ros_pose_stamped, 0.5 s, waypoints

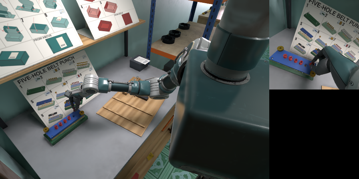R 597 -190 103, 11 22 -97, 91 -41 1, 1, tips 15 35 124, 16 57 126, 7 45 63, -10 42 56, -22 42 51. Base. Camera 141 264 736, 20 -73 -66, -96 -29 3
pose: {position: {x: 0.5967, y: -0.1897, z: 0.1027}, orientation: {x: -0.833, y: -0.539, z: -0.108, w: 0.062}}
gripper: {position: 0.0012}
thumb: {thumb_x: 0.0150, thumb_y: 0.0350, thumb_z: 0.1242}
index: {index_x: 0.0158, index_y: 0.0574, index_z: 0.1257}
middle: {middle_x: 0.0066, middle_y: 0.0449, middle_z: 0.0631}
ring: {ring_x: -0.0100, ring_y: 0.0419, ring_z: 0.0563}
little: {little_x: -0.0217, little_y: 0.0415, little_z: 0.0511}
base: {forward: 0.0000, left: 0.0000, turn_left: 0.000}

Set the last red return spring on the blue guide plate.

pose: {position: {x: 0.6035, y: -0.1745, z: 0.0795}, orientation: {x: -0.817, y: -0.561, z: -0.115, w: 0.064}}
gripper: {position: 0.0001}
thumb: {thumb_x: 0.0170, thumb_y: 0.0508, thumb_z: 0.1189}
index: {index_x: 0.0191, index_y: 0.0421, index_z: 0.1202}
middle: {middle_x: 0.0066, middle_y: 0.0449, middle_z: 0.0629}
ring: {ring_x: -0.0105, ring_y: 0.0414, ring_z: 0.0568}
little: {little_x: -0.0210, little_y: 0.0407, little_z: 0.0517}
base: {forward: -0.0001, left: 0.0000, turn_left: 0.000}
